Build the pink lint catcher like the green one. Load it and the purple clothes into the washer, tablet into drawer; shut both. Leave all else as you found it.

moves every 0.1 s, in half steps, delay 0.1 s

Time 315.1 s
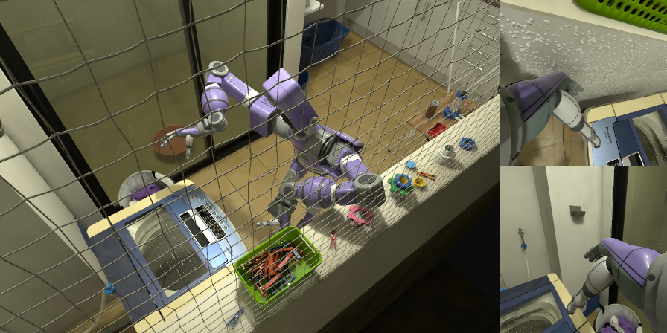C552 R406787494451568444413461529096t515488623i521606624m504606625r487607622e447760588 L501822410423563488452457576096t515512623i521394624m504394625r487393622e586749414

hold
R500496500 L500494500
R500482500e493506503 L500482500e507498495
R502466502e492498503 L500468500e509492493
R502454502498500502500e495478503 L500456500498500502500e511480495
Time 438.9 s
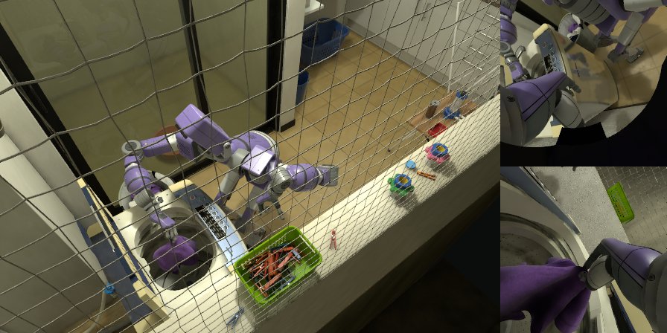C552 R397858425511577437582458462000t517547619i516561623m507545563r490543556e341830530 L507835442518585450579457456071t515512623i515395623m506456574r490460566e571818482

Rt498474505i499514502m500500507r500499507
Rt497472504i497518502m500500503r500499506
Rt499482502i498514501m500500502
Rt500494500i500504500m500500503
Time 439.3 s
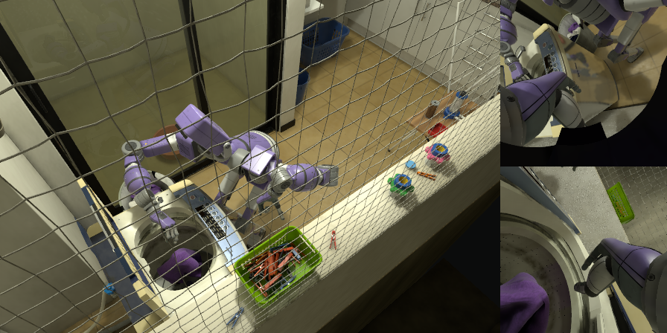C552 R397858425511577437582458462024t515520624i515574626m507544571r490540565e341830530 L507835442518585450579457456071t515512623i515395623m506456574r490460566e571818482

Rt500501500i500499500
Rt500502500
hold
R500486500t500496500i500505500
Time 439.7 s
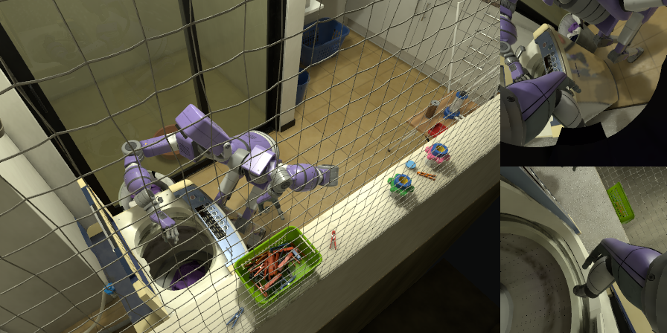C552 R397858425511577437582458462026t515519624i515575626m507544574r490540566e341830530 L507835442518585450579457456071t515512623i515395623m506456574r490460566e571818482

R500462500i500505500
R498434502
R495410507500502500500
R482416530502506500500
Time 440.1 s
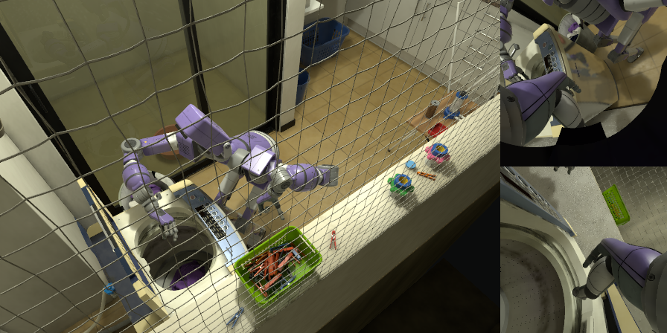C552 R396848425511577437582458462032t515515624i515579626m507544574r490540566e341826530 L507835442518585450579457456071t515512623i515395623m506456574r490460566e571818482

R465448560506512503500
R448484580508518503500e487484589
R445508587508518503500
R445522589508518503500
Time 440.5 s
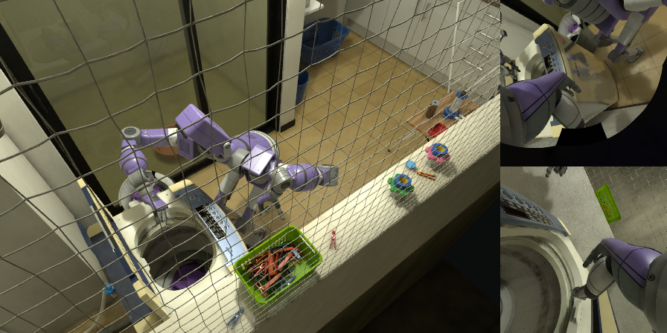C552 R388839438503579439579461453032t515515624i515579626m507544574r490540566e339818542 L507835442518585451579457456071t515512623i515395623m506456574r490460566e571818482

R445524587507518505500
R443524589507520505500
R443524589508520503500
R445524587508518503500
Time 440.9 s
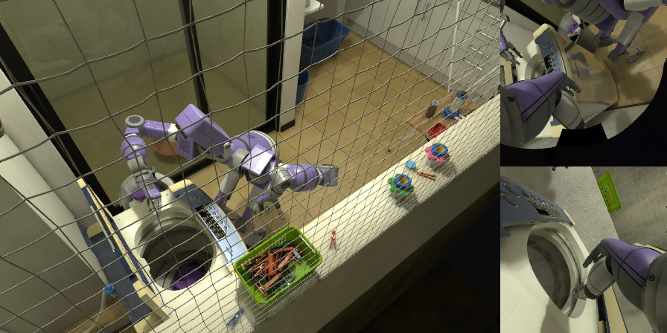C552 R375844457492582443572466440032t515515624i515579626m507544574r490540566e339821564 L507835442518585451579457456071t515512623i515395623m506456574r490460566e571818482

R443524587509518505500
R446524585509518505500
R446524585508520503500
R443528587510520503500
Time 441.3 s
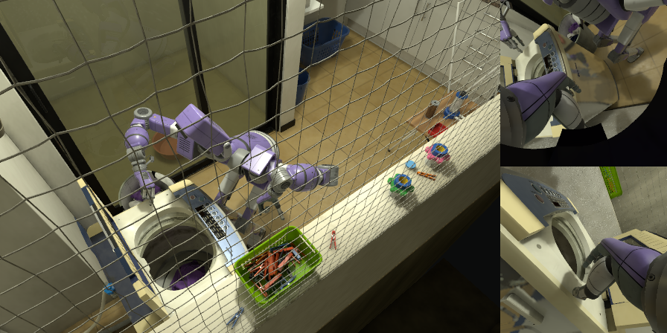C552 R362849475482584449564471429032t515515624i515579626m507544574r490540566e345826585 L507835441518585451579457456071t515512623i515395623m506456574r490460566e571818482

R446534585511520506500
R448542580511518508500
R451552578513518508500e548522559
R453562574515520506500e549514553
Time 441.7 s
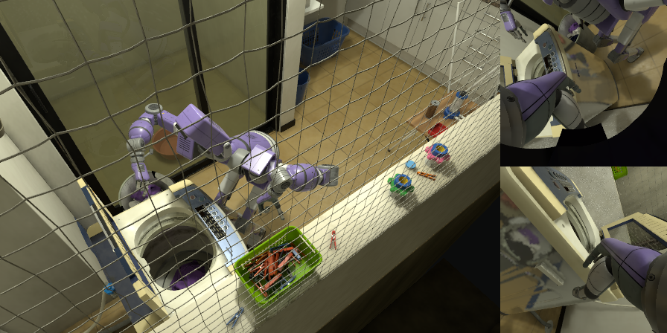C552 R350857493472586458555479419032t515515624i515579626m507544574r490540566e354834601 L507835442518585451579457456071t515512623i515395623m506456574r490460566e571818482

R456568569515520508500e546510545
R459574563515518508500e541508536
R461580561517518508500
R466582558517518508500
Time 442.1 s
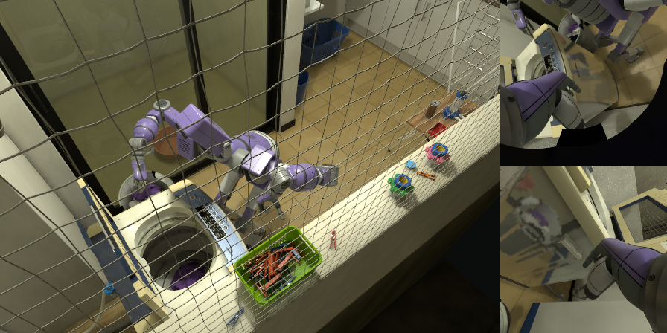C552 R341872508462588472544490411032t515515624i515579626m507544574r490540566e364836611 L507835442518585451579457456071t515512623i515395623m506456574r490460566e571818482

R468584558517518508500
R470582556517518506500
R472584557519518507500e513492510
R474586557519518507500e507488507
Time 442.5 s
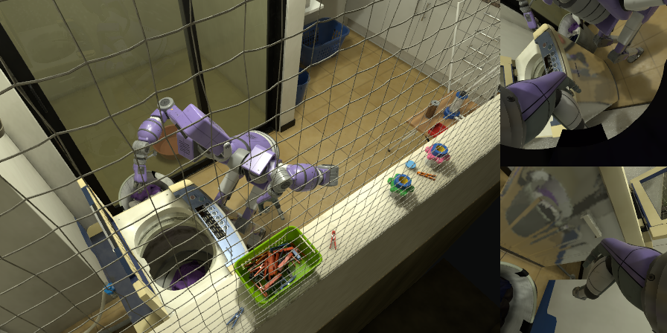C552 R333890520455588489532504405032t515515624i515579626m507544574r490540566e370837616 L507835442518585450579457456071t515512623i515395623m506456574r490460566e571818482

R474586557519518507500e502496502
R476586557518520504500
R476584555518518504500
R479572548516516504500
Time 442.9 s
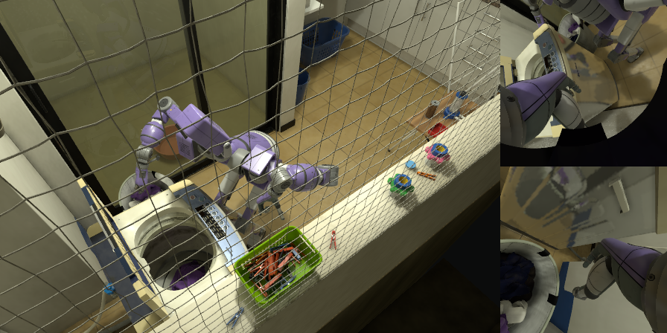C552 R327909533451587507518518403032t515515624i515579626m507544574r490540566e371836617 L507835442518585450579457456071t515512623i515395623m506456574r490460566e571818482

R483558538514512504500
R491536523510508503500
hold
R500502502
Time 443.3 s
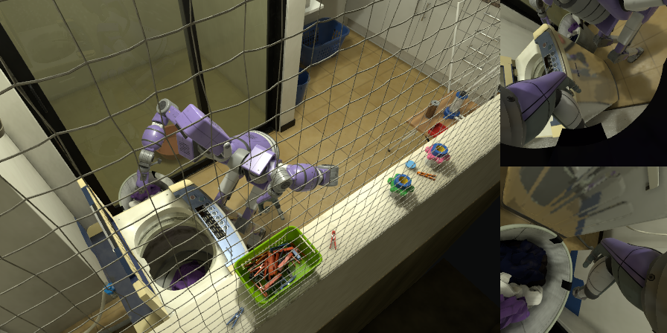C552 R324920541449584518510527404032t515515624i515579626m507544574r490540566e369838615 L507835442518585450579457456071t515512623i515395623m506456574r490460566e571818482

hold
hold
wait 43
R497516510498508500500
R491536523496518501500
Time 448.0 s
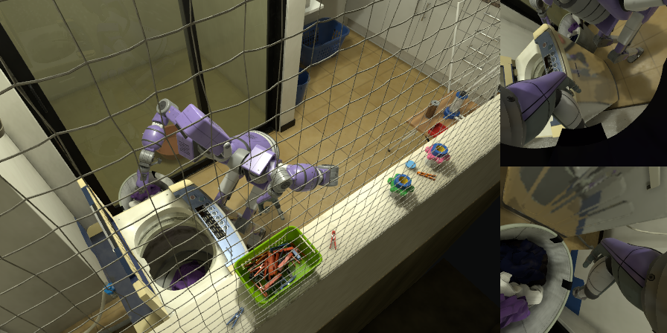C552 R324920541449584519509527404032t515515624i515579626m507544574r490540566e369838615 L507835442518585450579457456071t515512623i515395623m506456574r490460566e571818482

R485552536495528503500
R484562544493534503500
R483568548493538503500
R483568548493536503500
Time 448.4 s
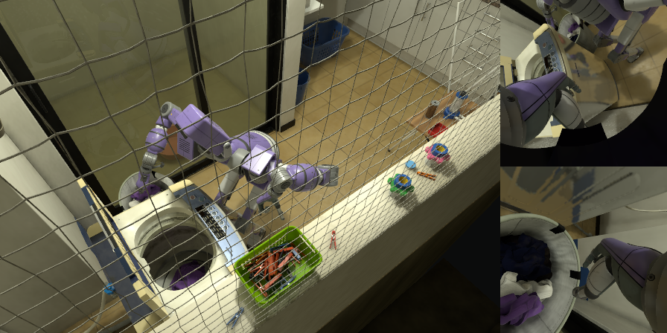C552 R321931549453584526488523403032t515515624i515579626m507544574r490540566e373845617 L507835442518585450579457456071t515512623i515395623m506456574r490460566e571818482

R483570548493536503500
R485568546493536503500
R485568548493538503500
R483568548493538503500
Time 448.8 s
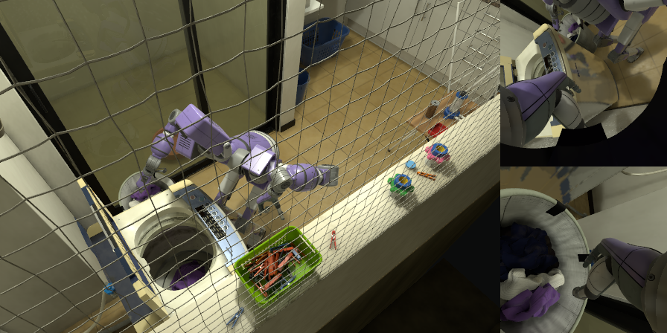C552 R317946559460585534462518409032t515515624i515579626m507544574r490540566e381859617 L507835442518585450579457456071t515512623i515395623m506456574r490460566e571818482

R481568548493536503500
R481570548493536503500
R483572548493536503500
R484572544493532503500
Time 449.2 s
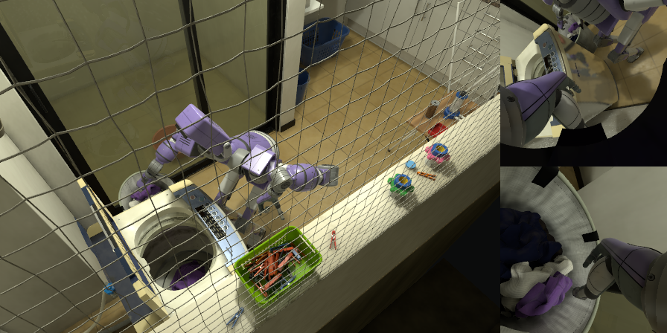C552 R314961570468586539438513422032t515515624i515579626m507544574r490540566e390875612 L507835442518585450579457456071t515512623i515395623m506456574r490460566e571818482

R487566537496522501500
R488562529498514502500
R489560521
R492560517500504500500
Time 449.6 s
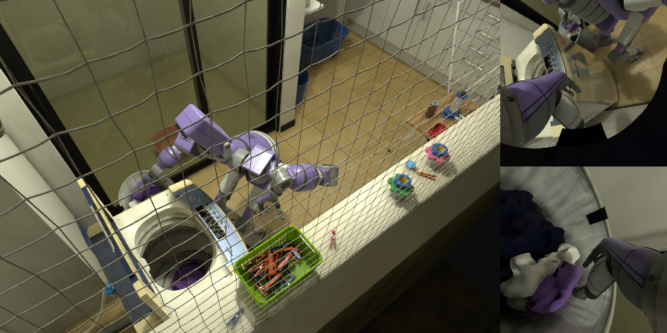C552 R311975577474587541427510432032t515515624i515579626m507544574r490540566e393886604 L507835442518585450579457456071t515512623i515395623m506456574r490460566e571818482

R492554515
R492546511
R497526506
R500510502
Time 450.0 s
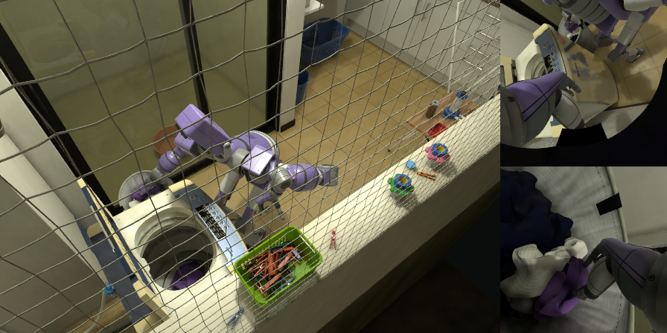C552 R309986580474587541426510433032t515515624i515579626m507544574r490540566e391891596 L507835442518585450579457456071t515512623i515395623m506456574r490460566e571818482

R500500500
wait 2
R500502500
R500506502
R498510502
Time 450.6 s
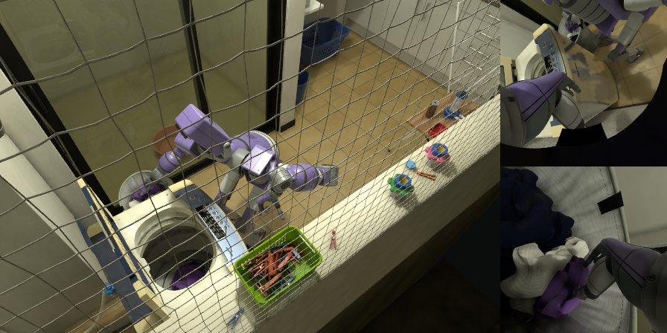C552 R309987580474587541426510433032t515515624i515579626m507544574r490540566e390891595 L507835442518585450579457456071t515512623i515395623m506456574r490460566e571818482

R497512504
R498510502
R500510502
R500512502t500505500i500496500
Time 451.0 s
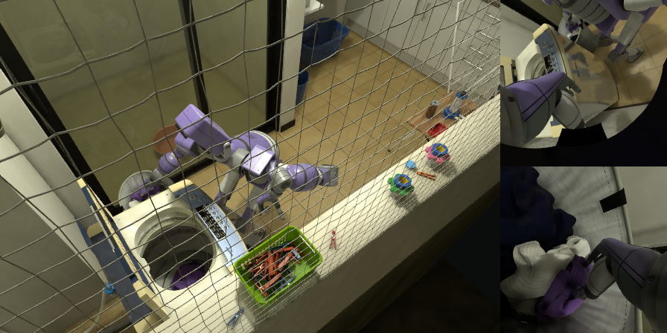C552 R309989580474587541426510433032t515515624i515579626m507544574r490540566e389892593 L507835442518585450579457456071t515512623i515395623m506456574r490460566e571818482

R499512504t500511500i500490500
R498510502t500513500i500487500
R497512504t500511500i500487500
R497512504t501515496i502483495m500500499
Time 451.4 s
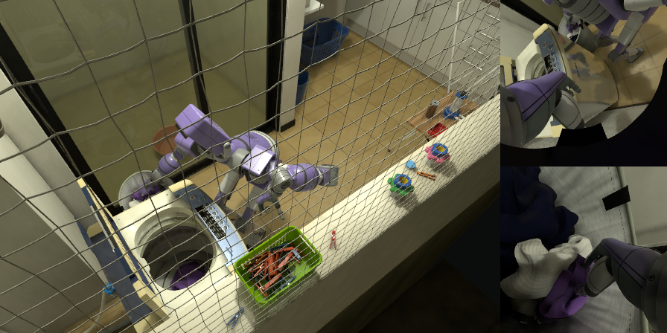C552 R308991581474587541426510433019t515524624i515571626m507544574r490540566e388893591 L507835442518585450579457456071t515512623i515395623m506456574r490460566e571818482

R498510502t504538483i507462481m500500497r500500497
R500510502t508552465i512452463
Rt509546466i511458466m500500497r500500497
Rt508545467m500500497r500500497
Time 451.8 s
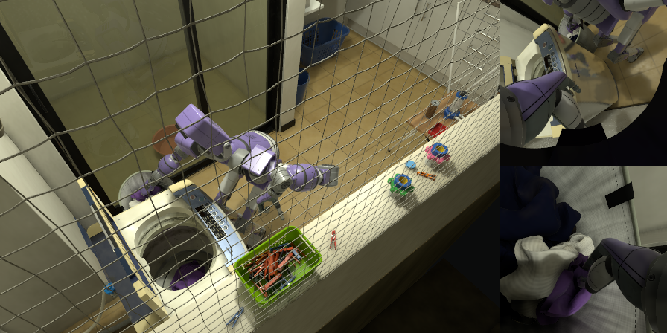C552 R308993581474587541426510433000t516538621i517555622m507544572r490540563e386894589 L507835442518585450579457456071t515512623i515395623m506456574r490460566e571818482

Rm500500497
Rt509543467i512454464m500500497r500500497
Rt509543466i512453463m500500497r500501497
Rm500500497
